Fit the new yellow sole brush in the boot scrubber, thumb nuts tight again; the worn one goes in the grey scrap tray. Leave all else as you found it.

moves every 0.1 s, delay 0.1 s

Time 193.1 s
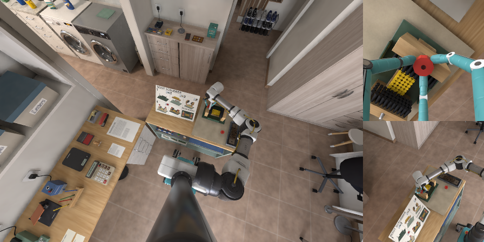C569 R571769392500600500534500594029t500479698i518510699m482510699e607682308

R500498500501580500500
R500498500501580500500e497510499
R500498500500579500500
R499498499500579500500
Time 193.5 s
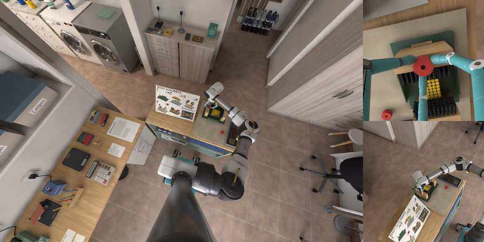C569 R571769392500600500592500538029t500479699i518510699m481510699e606685308

R499498499501575500500e497510498
R499498499501556500500
R499498499501534500500
hold
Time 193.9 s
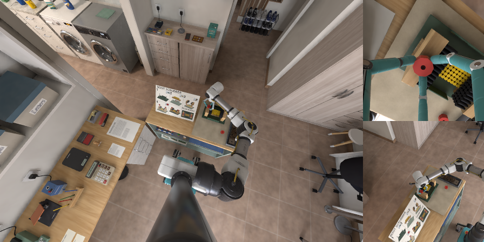C569 R571769392500600500595500468029t500479698i517510699m481510699e605688307

hold
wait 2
Rt500516496i481489493m520488493
R499498499500499500500t500505499i493496498m507496498
Rt500499500i501500500m499500500
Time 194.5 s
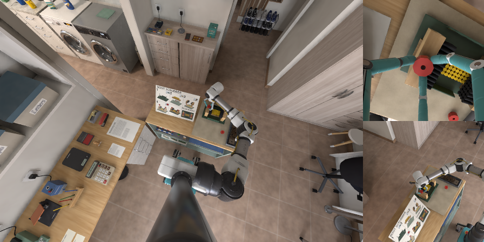C569 R571769392500600501592500460030t500479699i518510699m481510699e605688307

R499498499500494500500t500499500i501501500m499501500
R499499499500475500500t500499500i501501500m499501500
R499499499500453499500t500498500i502501500m499501500
R498499499499436499500t500497500i503501500m498502500e501489503
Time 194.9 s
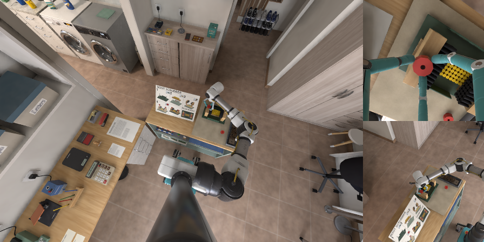C569 R571769392500600501596500471034t500476699i519511699m479511699e605688307

R498499499499426499500
R498499499499423499500i502501500
R499498500499421500500t500499500i502502500m499501500e501488503
R499499500500421500500t500499500m499501500
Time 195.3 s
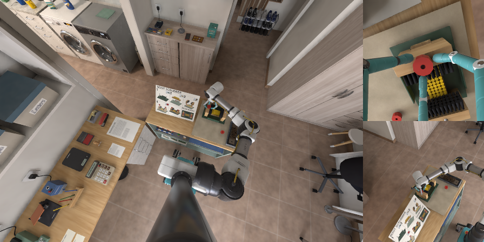C569 R571769392501600500590499544040t500473699i523513699m477513699e606685308

R499498499500421500500t500499500
R499499499500421500500i501500500e501490503
R498499499499420499500t500499500
R499499499499420499500
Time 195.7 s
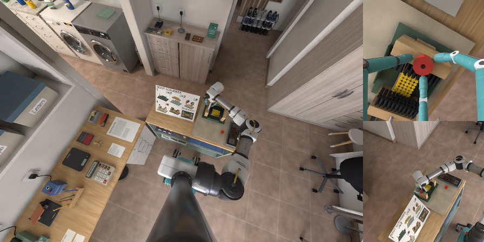C569 R571769392500600501528499596043t500472699i524514699m476514699e607682308

R499498500499420499500
R499498499499421500500e499492504
R498499499500421500500
R498499499500421500500
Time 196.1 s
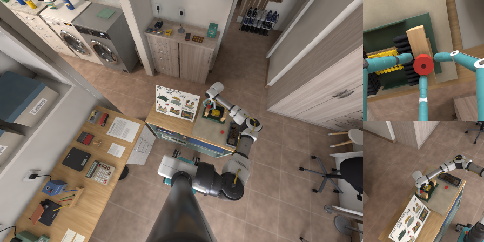C569 R571769392500600500448500585043t500472699i524514699m476514699e607680309

R499498499500420500500e500492503
R499498499500420499500
R499499499500420499500
R498499499500420499500
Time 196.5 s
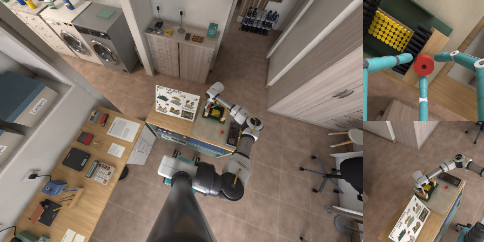C569 R571769392500600500402500519043t500472699i524514699m476514699e607677309

R499499499499421499500e497494504
R499498500499421499500
R499498500499421499500
R499499499500420500500e500493502
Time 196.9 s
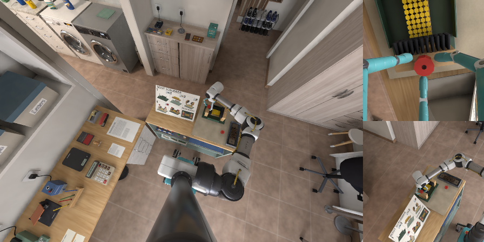C569 R571769392501600500420500440043t500472699i524514699m476514699e607675310

R499499499500420500500
R499498499500420500500
R498498499500424500500
R498499499500444499500
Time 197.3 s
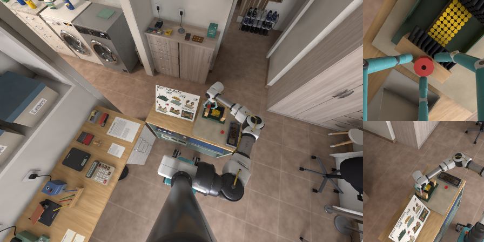C569 R571769392500600500490500400043t500472699i524514699m476514699e607673310

R499499499500466499500
hold
hold
hold
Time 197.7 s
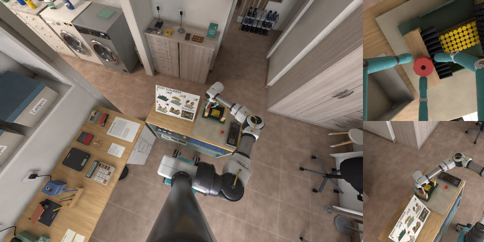C569 R571769392501600500529500404043t500472699i524514699m476514699e607673310

hold
R498499499500501500500t500502500i498499500m502499500
Rt500504500i496498500m504498500
R498499499500502500500t500504500
R499499499500502500500t500504500i496498500m504498500
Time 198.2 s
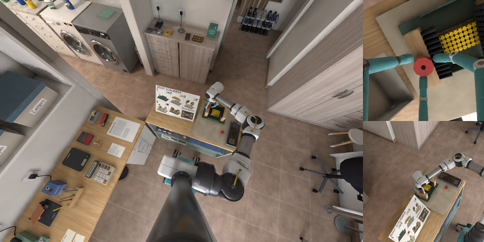C569 R571769392501600500529500404037t500475699i522512699m479512699e607673310

R499499499500503500500t500504500i497498500m503498500
R499499500500508500500t500502499i496498499m504498499
R499499500500526500500t500508497i489494496m512493496e499499500
R499499500500548500500t500513496i482490494m519489493
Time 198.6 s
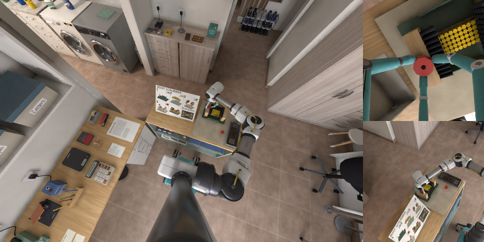C569 R571769392501600500524500403032t500478699i519511699m480512699e607673310

R499498499501565500500t500513496i481490493m519488493
R499498499501574500500m518487493
R499498499501577500500e500505499
R499498500501578500500i482492494
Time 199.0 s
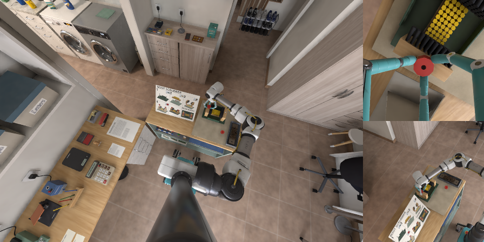C569 R571769392501600500462500408030t500479698i519510699m482512699e607674310

R499498500501579500500m517488493
R498498500501579500500e499505499
R499499500501579501500i480491493m518487493
R498499500501579501500t500515496i477489492m521485492
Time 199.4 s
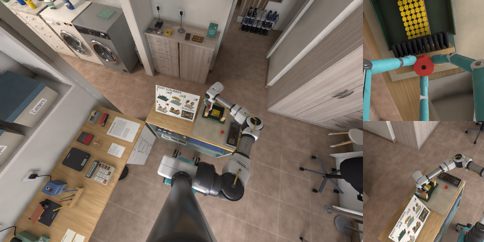C569 R571769392501600500406501465030t500479698i519510699m482512699e607676310

R499498500501579501500t500517495i474488490m523483490e499505500
R499498500500580500500t500518494i473487489m524483489
R499498500500580500500
R499499500500580500500e498507499
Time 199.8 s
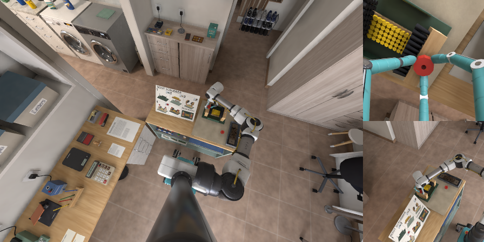C569 R571769392500600500411500545029t500479698i519510699m482511699e607677309

R499499500501579500500
R499498500501579500500
R499498500501579500500i473489489e500508497
R499499500501579500500
